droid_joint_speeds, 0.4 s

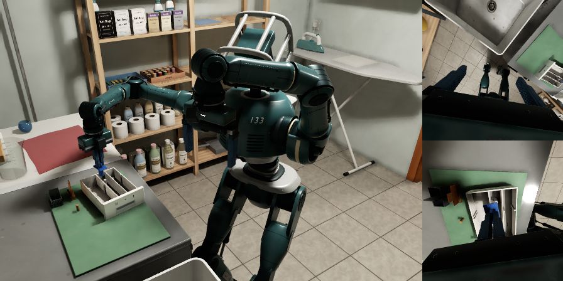R joints 130 80 -124 104 -83 93 120, 398 -436 130, 1 0 -100, -99 13 -1, 5. L joints 144 11 -132 54 -34 105 -150, 494 138 406, 0 0 -100, 0 -100 0, 110. Torso joints 355. Base. Camera 1072 559 824, -72 -51 -47, -58 81 -1

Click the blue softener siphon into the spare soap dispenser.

[0.00, 0.09, 0.01, 0.07, -0.03, 0.03, 0.23, 1.00, 0.00, 0.00, 0.00, 0.01, 0.00, 0.00, 0.00, 0.00, 0.000, 0.000, 0.000, 0.000]
